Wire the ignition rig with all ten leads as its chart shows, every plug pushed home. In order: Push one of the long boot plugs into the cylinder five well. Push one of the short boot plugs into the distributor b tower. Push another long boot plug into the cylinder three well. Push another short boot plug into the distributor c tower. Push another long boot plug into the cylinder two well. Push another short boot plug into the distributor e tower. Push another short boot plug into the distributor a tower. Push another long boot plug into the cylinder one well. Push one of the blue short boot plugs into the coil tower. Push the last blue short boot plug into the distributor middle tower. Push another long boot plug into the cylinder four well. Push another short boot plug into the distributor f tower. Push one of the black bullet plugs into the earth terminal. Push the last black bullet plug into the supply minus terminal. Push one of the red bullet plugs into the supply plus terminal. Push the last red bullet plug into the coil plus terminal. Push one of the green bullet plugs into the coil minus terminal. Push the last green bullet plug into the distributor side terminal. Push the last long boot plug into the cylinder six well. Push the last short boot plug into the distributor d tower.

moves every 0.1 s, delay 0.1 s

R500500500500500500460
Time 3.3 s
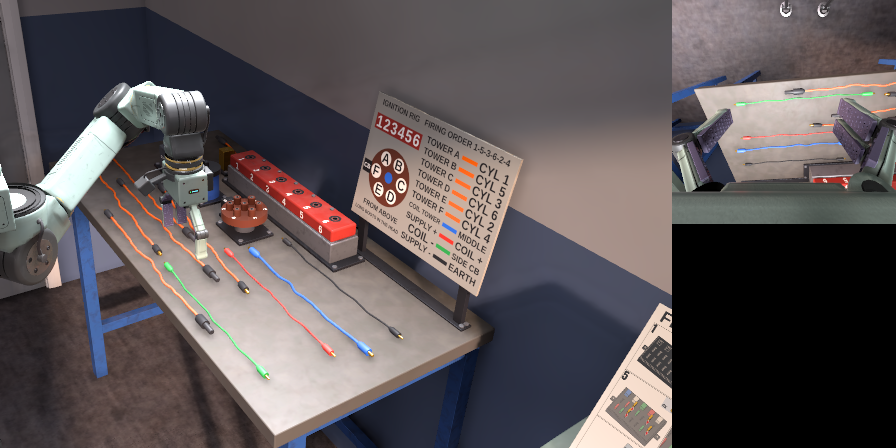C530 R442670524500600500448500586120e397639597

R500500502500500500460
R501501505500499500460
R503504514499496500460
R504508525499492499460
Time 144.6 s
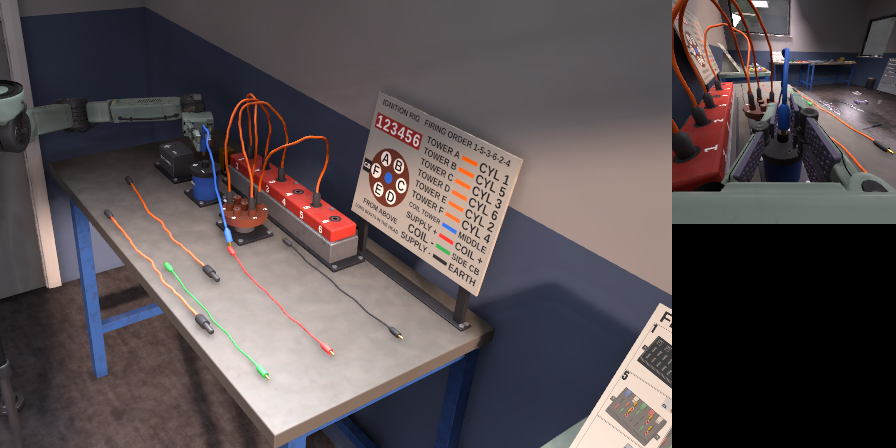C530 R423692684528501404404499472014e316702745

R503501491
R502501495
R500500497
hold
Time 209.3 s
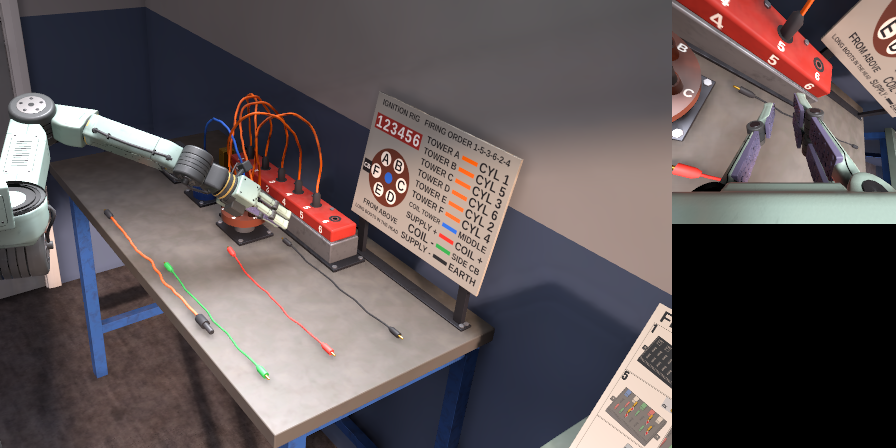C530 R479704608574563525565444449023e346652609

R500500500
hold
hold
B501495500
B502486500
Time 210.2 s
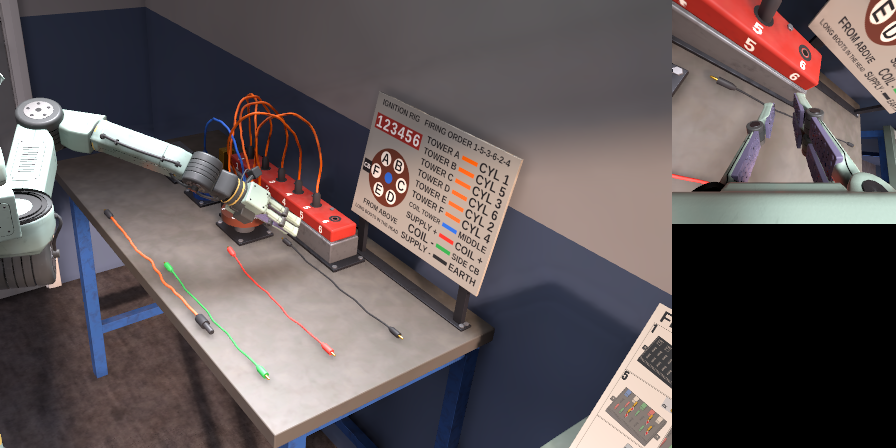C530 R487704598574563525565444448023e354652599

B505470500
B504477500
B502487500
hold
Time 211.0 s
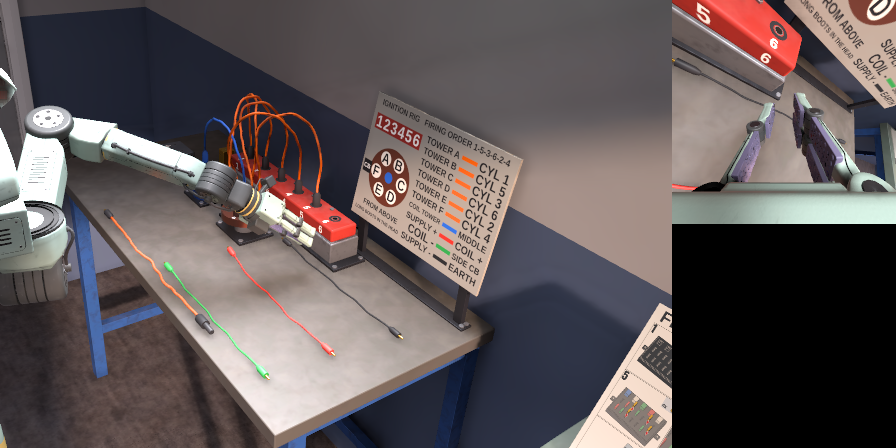C530 R493704591574563525565444448023e360652591

hold
R502499498499499500500
R506497496498498501500
R514495490495495504500e522505505
R522496483491492507500e538506506
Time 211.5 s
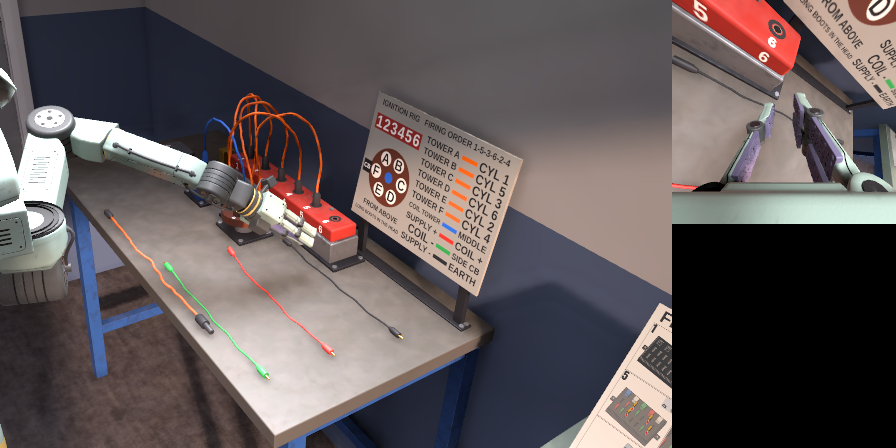C530 R495703589573564525567444451023e364652592

R531499475486488510500e555497502
R538499470484485512500e570490495
R540500467484483514500e576501492
R539502466485482514500e576506487
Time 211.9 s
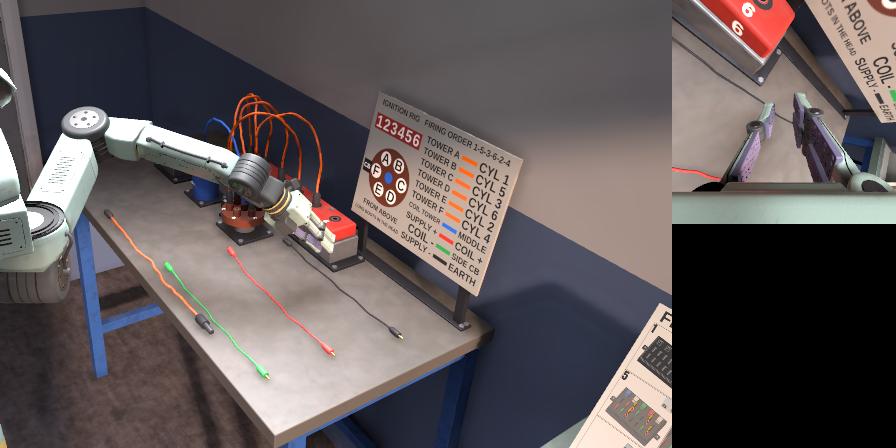C530 R509702579558578522581447476023e391652592

R538504465485481515500e576502478
R535504465487481514500e569498471
R534503463488481513500e566500466
R534503462488480513500e563503461
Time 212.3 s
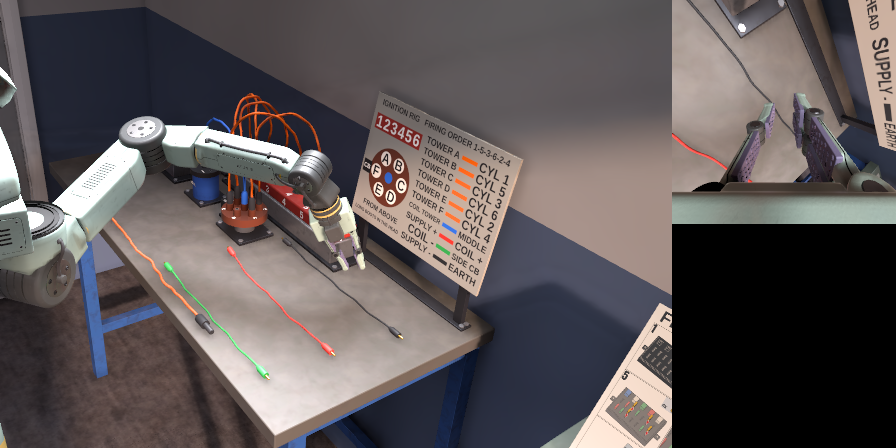C530 R525704565534593516593464510023e421652581

R533502462489481512500e558505457
R532502461489481511500e553508454
R529504463490482510500e547511453
R525508467490483509500e540512454
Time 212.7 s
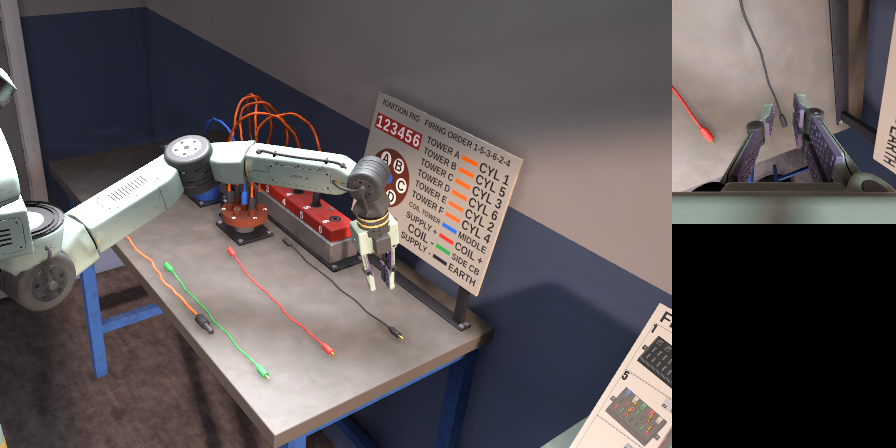C530 R538705549514599506590485541023e445656563

R520513473492485507500
R515515481494487505500
R509518488496492503500
R505517493
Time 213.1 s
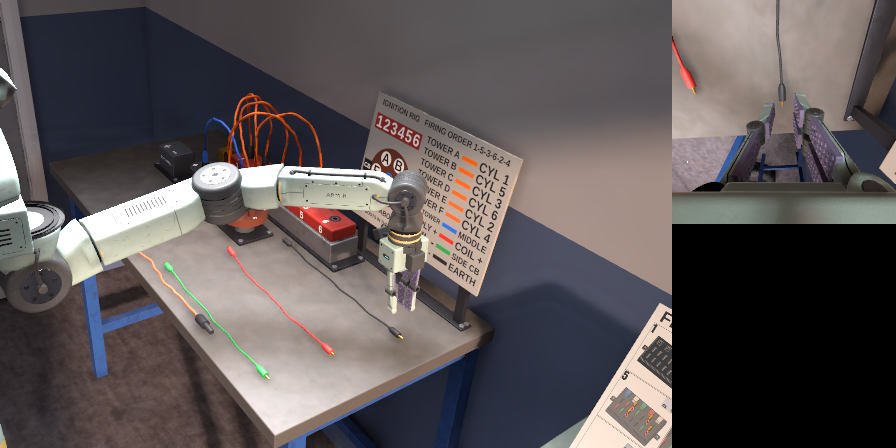C530 R546710538503600496581499559023e455661549

R503514497
R502507499
R500503500
hold
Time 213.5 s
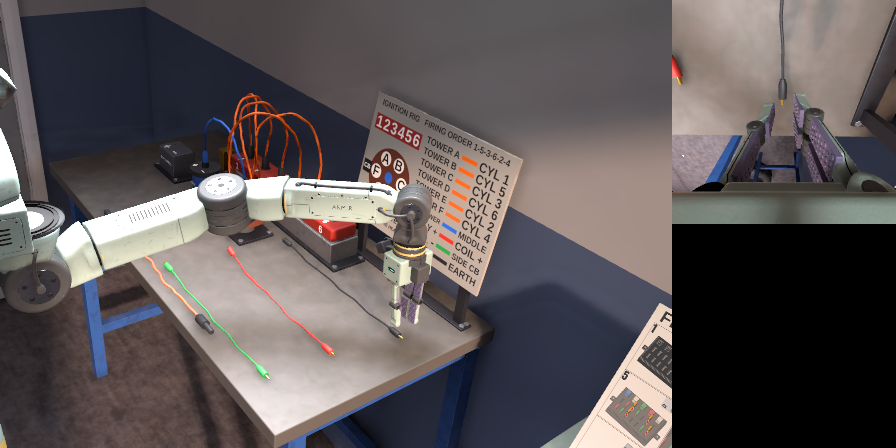C530 R547715537503600496580500560023e456664549

hold
R500500500
hold
hold
R496506504
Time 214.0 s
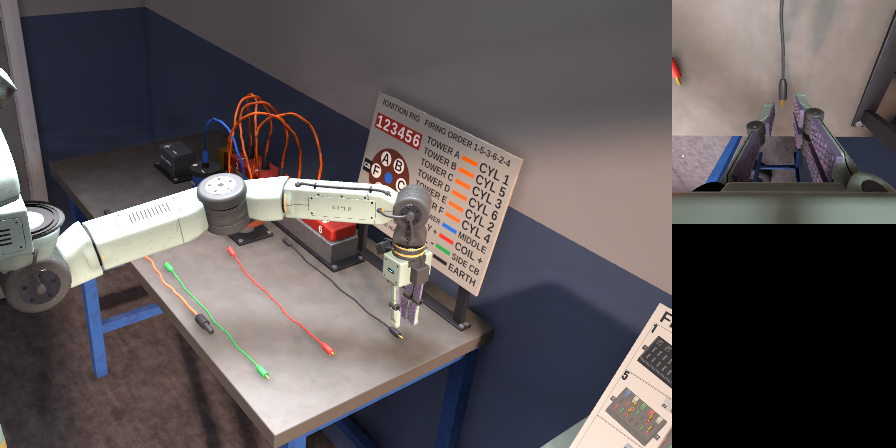C530 R547715537503600496580500560023e456664549

R493512509500501500500
R492518511
R493519509
R495516506
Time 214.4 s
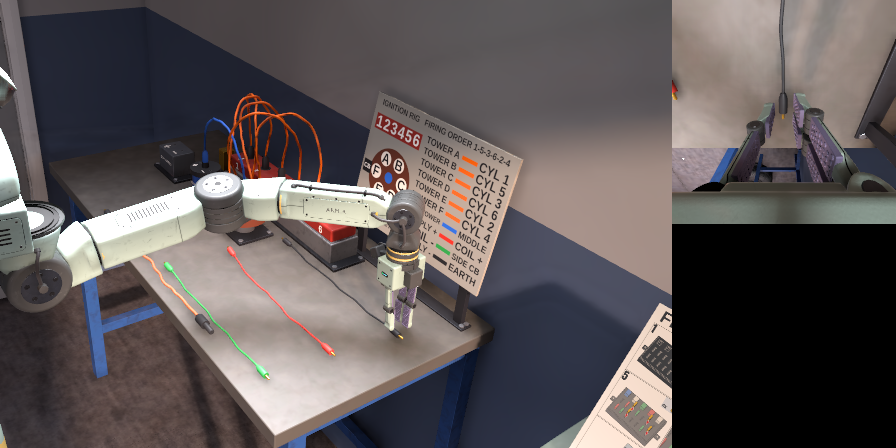C530 R544722541503600496581500559023e453667556

R497511504
R499505501
hold
hold
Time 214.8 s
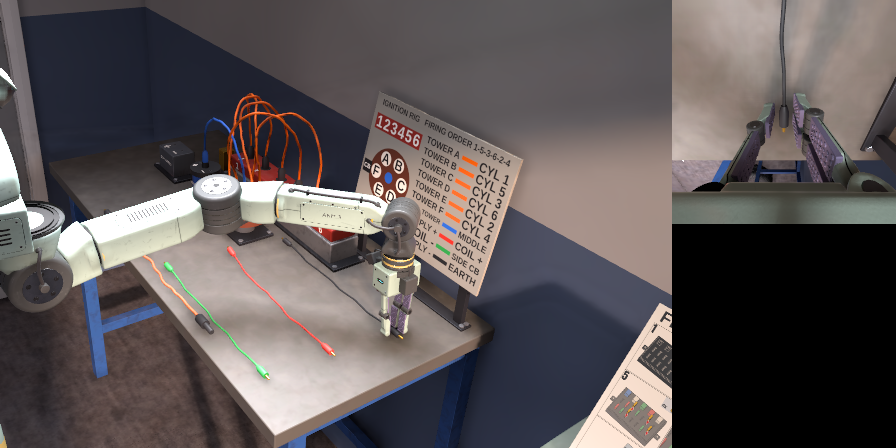C530 R543725542503600496581500559023e452668557

R500500500500500501477
hold
hold
hold
hold
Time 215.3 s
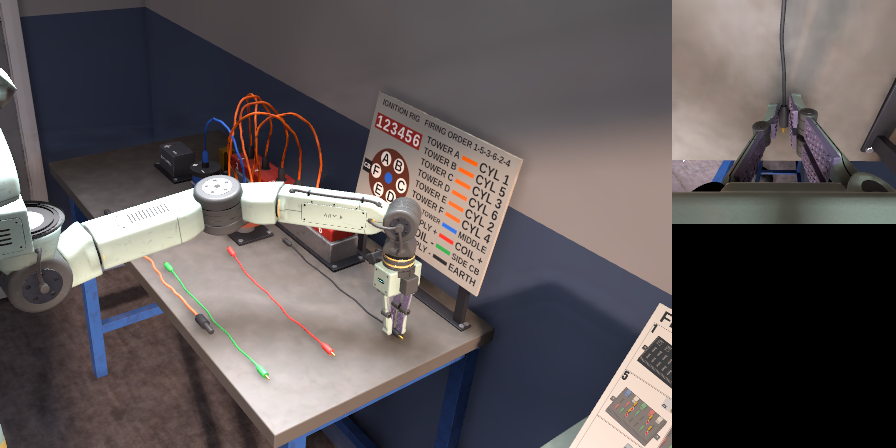C530 R543725542503600496581500559012e452668556

hold
hold
hold
R500496500
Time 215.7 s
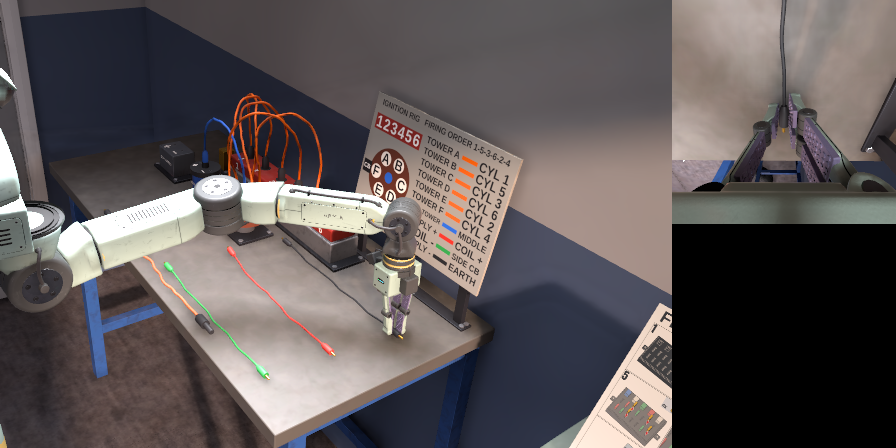C530 R543725542503600496581500559012e452668556

R499491500e498492500
R494482503e494487505
R486475508e487484514
R471472516e473483530
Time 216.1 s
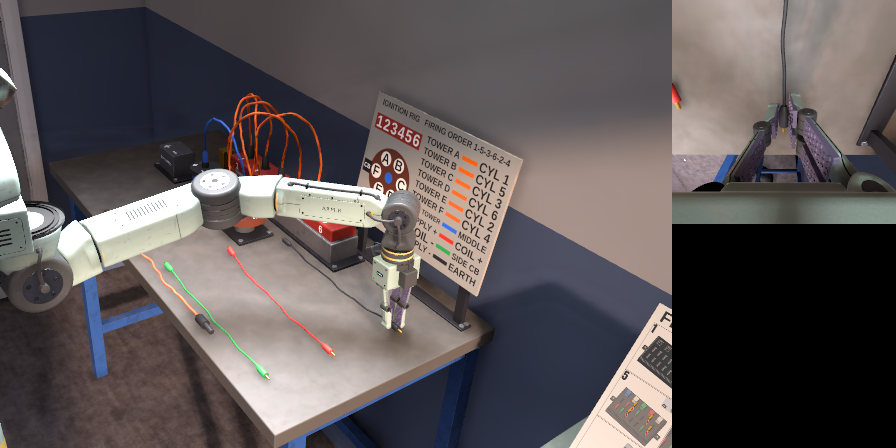C530 R541718543503600496581500559012e450664559

R457471522e462480540
R447472528e451481545
R444475529500501500500e449483541
R444479529504502499500e447482535
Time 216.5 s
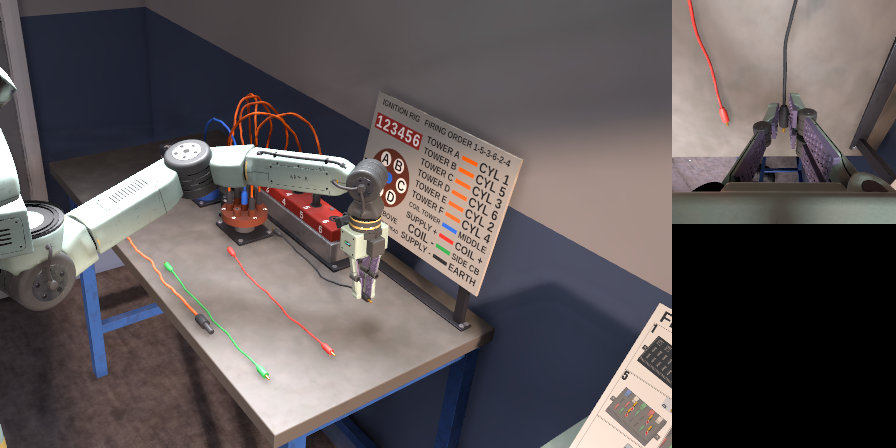C530 R521707553505600497581498559012e431656576

R444480528508503497500e442479530
R445481527512503494500e441483526
R445482528515502493500e440492524
R445482529516500492500
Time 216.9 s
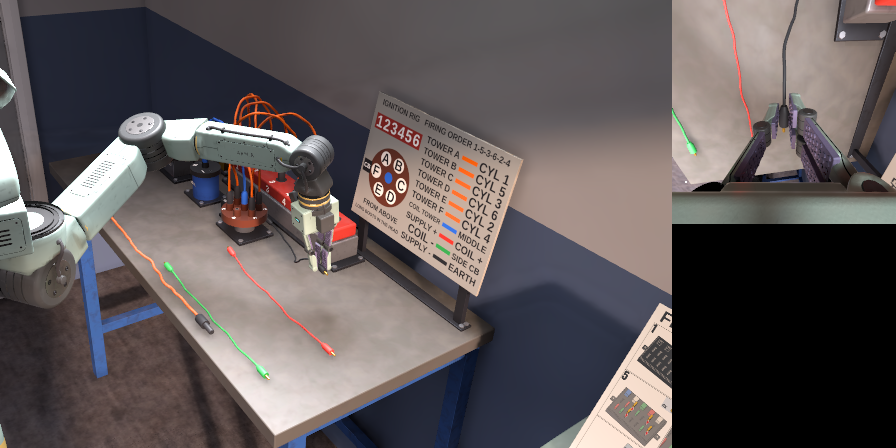C530 R497699564513598513582482554012e405649587

R444483531516498492500
R443483532516497493500e437501512
R444484532516495493500e440506508
R445485533515493493500e437501501
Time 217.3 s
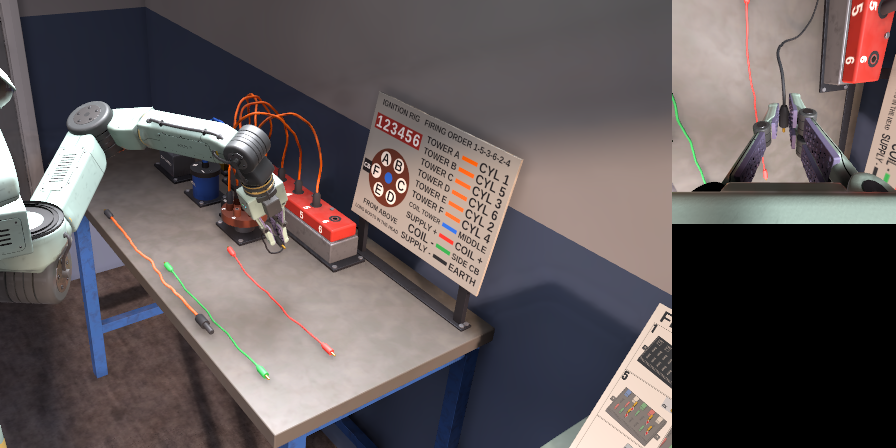C530 R474692576523590536577460551012e378649592

R443484534515492493500e433497494
R444484536513490492500e432502490
R445484537511489491500e431509487
R447485538508488488500e432519483
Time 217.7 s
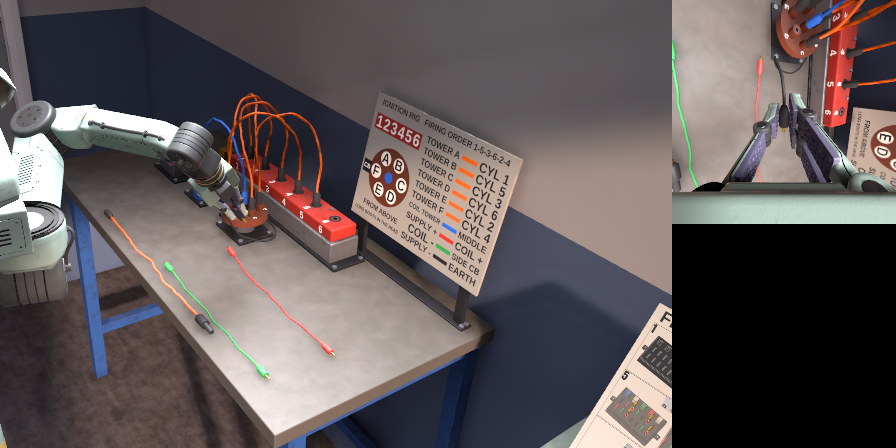C530 R450685590527579555564442551012e349650588

R449486539505487486500e432528480
R450486541502487482500e433539475
R452487542500487479500e438547471
R454488544500488477500e445556468
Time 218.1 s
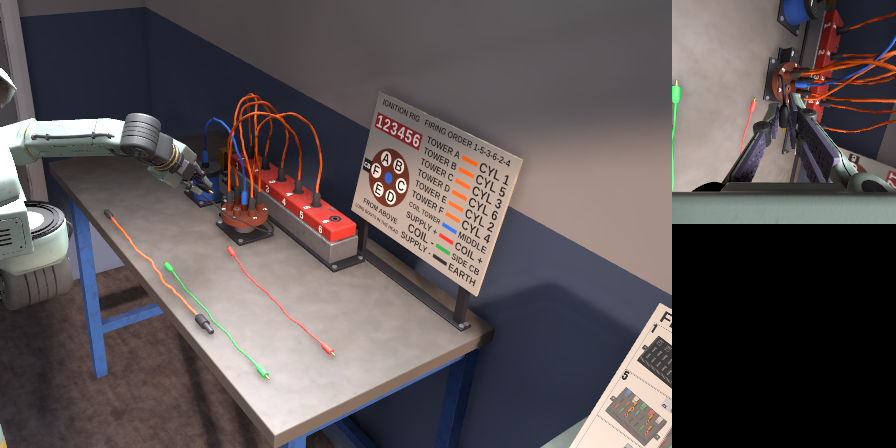C530 R429679606535569564538427557012e322665577

R457489546500490477500e456558468
R458490551502492479500e468556469
R461492555505494483500e480550474
R468495559508496490500e488538482
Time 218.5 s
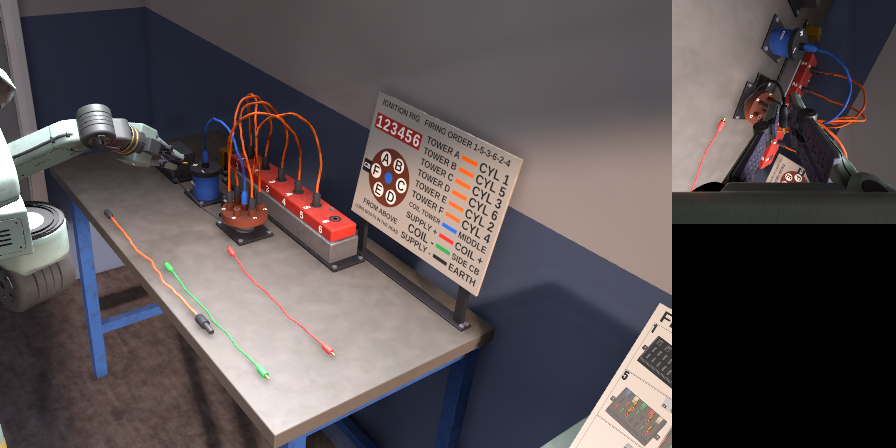C530 R411675626546555570508419558012e308688564

R474497563511499496500e497526491
R483500563515501506500e503512501
R491504560517503513500e507501508
R499507558518505519500
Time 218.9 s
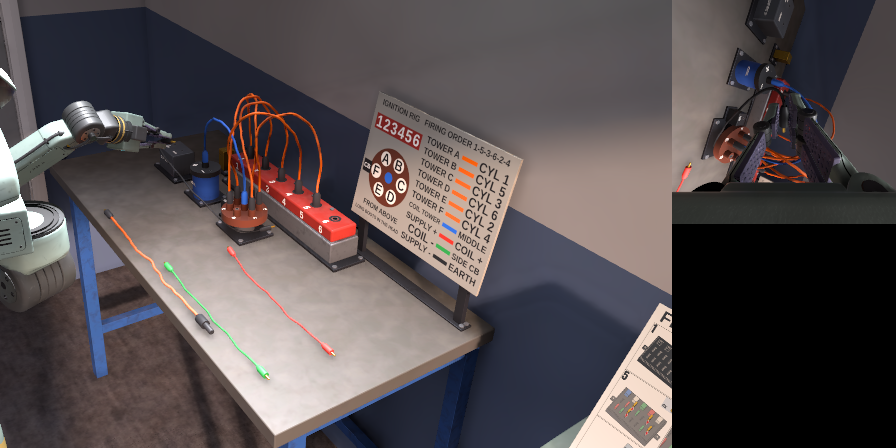C530 R402675652544543578513410542012e308694564

R505510555519506522500
R510512550520507523500
R513514547520509524500
R515515543521511525500e513491514
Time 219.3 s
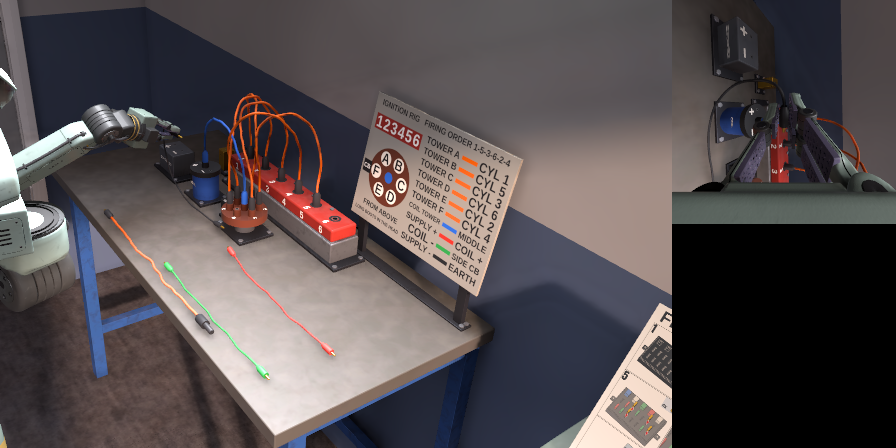C530 R404680674540535584545412515012e314692570

R516514538521512524500e511489512
R516514533521513523500
R516513530521514523500
R515512526521516523500
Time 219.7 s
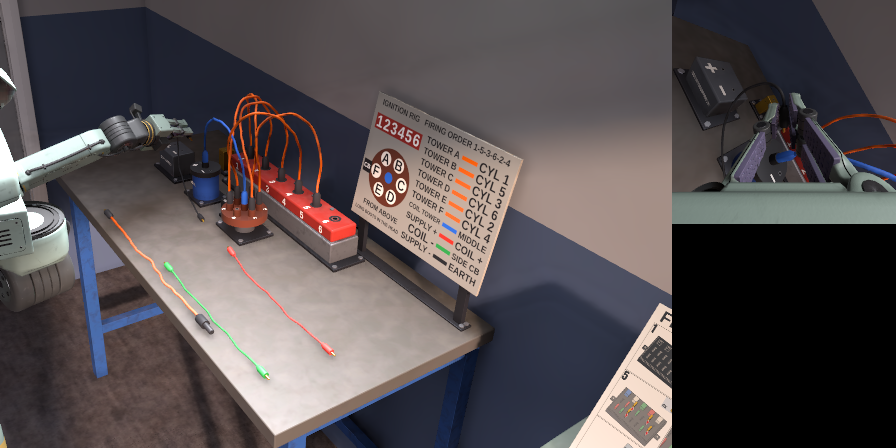C530 R410686689545525586572433482012e318687575

R513510523520516522500
R512510520521516521500
R512509518521516520500
R511508517522516520500
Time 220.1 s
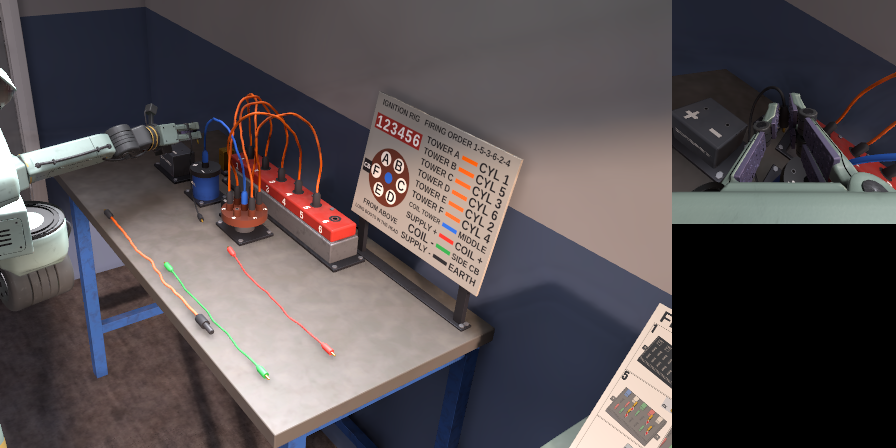C530 R414691698557517580580467450012e322678579

R512507517521516519500
R517512523516512515500
R523516530511507510500
R526518531506503505500
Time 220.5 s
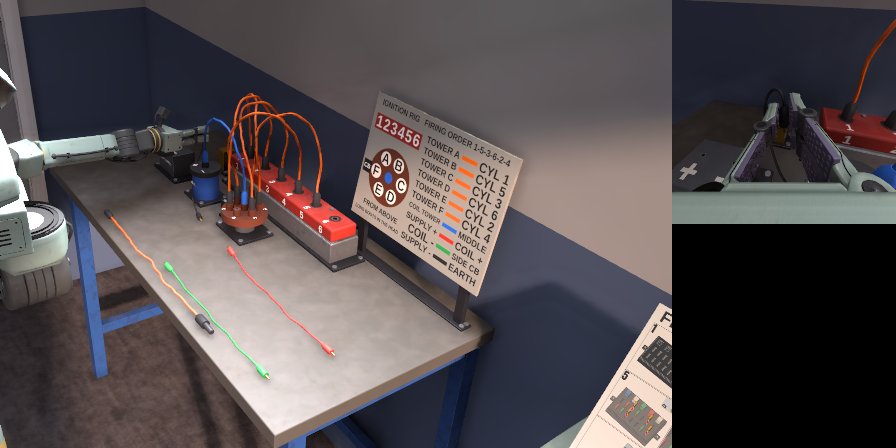C530 R420695708568512572573498431012e335671586

R524516528
R520511522
R516507516
R511504510
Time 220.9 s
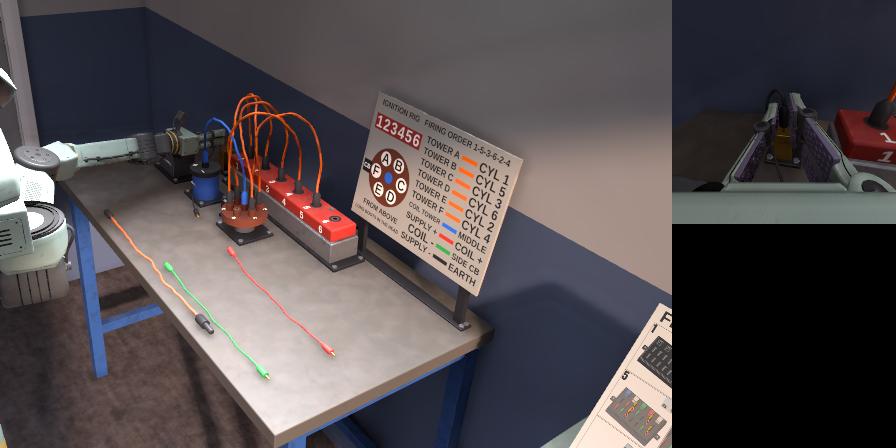C530 R429700718569512572572501431012e350675593

R507502507
R504501504
R502501503
R502500501
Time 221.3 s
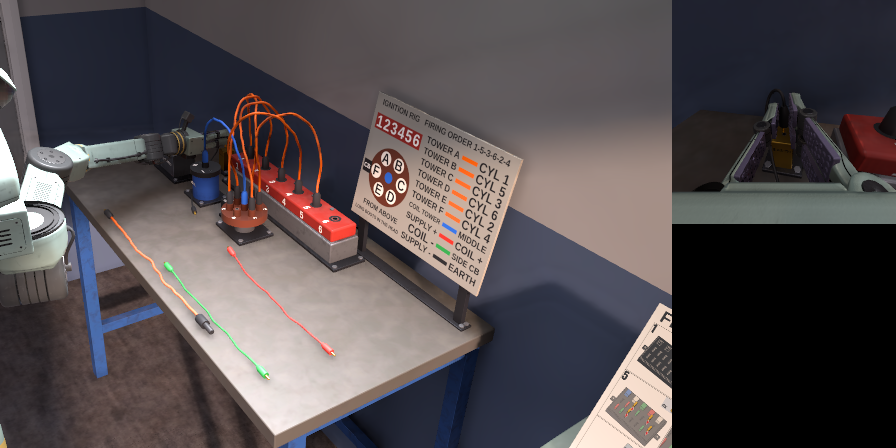C530 R431701720568512572573500431012e354676594

hold
hold
hold
hold
R500503500502501497500
